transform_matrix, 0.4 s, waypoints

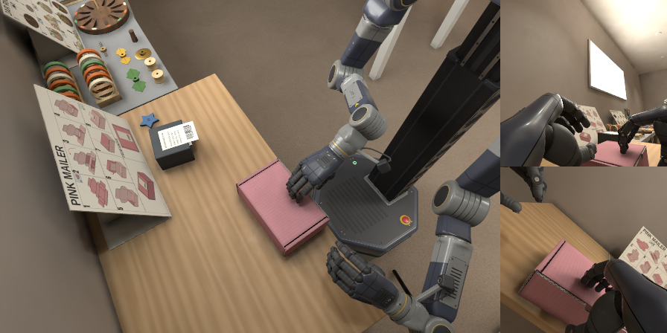R 454 20 79, 28 1 -96, 96 7 28, 68, tips 15 6 124, 21 88 125, 4 89 125, -12 88 122, -27 89 109. L 493 194 140, 5 -95 -30, -57 22 -80, 24, tips 16 -27 124, 21 -66 125, 4 -66 125, -12 -67 122, -28 -69 110. Base. Camera 728 247 832, -21 -44 -87, -87 50 -5
right matrix: -0.066 0.957 0.282 0.454 0.998 0.066 0.010 0.020 -0.009 0.282 -0.959 0.079; gripper: 0.068; thumb: 0.015 0.006 0.124; index: 0.021 0.088 0.125; middle: 0.004 0.089 0.125; ring: -0.012 0.088 0.122; little: -0.027 0.089 0.109
left matrix: -0.823 -0.565 0.049 0.493 -0.206 0.218 -0.954 0.194 0.529 -0.796 -0.296 0.140; gripper: 0.024; thumb: 0.016 -0.027 0.124; index: 0.021 -0.066 0.125; middle: 0.004 -0.066 0.125; ring: -0.012 -0.067 0.122; little: -0.028 -0.069 0.110
base: 0.000 0.000 0.000

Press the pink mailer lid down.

right matrix: -0.067 0.959 0.276 0.453 0.998 0.066 0.011 0.020 -0.008 0.276 -0.961 0.070; gripper: 0.067; middle: 0.004 0.086 0.125; little: -0.027 0.090 0.109
left matrix: -0.823 -0.565 0.049 0.492 -0.206 0.218 -0.954 0.194 0.529 -0.796 -0.296 0.140; thumb: 0.015 -0.027 0.124; index: 0.021 -0.065 0.125; middle: 0.004 -0.065 0.125
